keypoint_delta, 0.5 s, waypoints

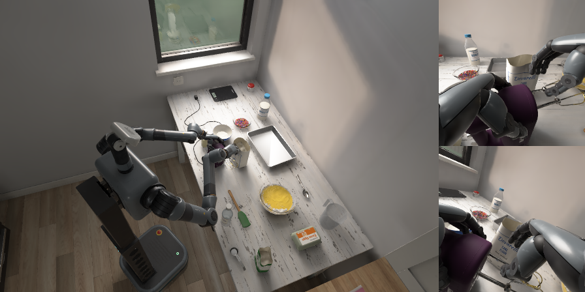R 141 1366 1034, 5 94 34, 78 -24 57, 48, tips 16 14 123, 26 78 124, 6 79 124, -15 79 121. L 69 1405 1088, 36 80 -48, -80 1 -59, 81, tips 17 0 123, 28 -98 125, 6 -98 124, -17 -92 121. Base. Camera 1552, 5 78 62, 100 -6 0

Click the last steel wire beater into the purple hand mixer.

R507442476500505483507505490t500500500i500500500m500500500r500500500 L501502500497499498504500504t500501500i500499500m500499500r500499500 B500500500
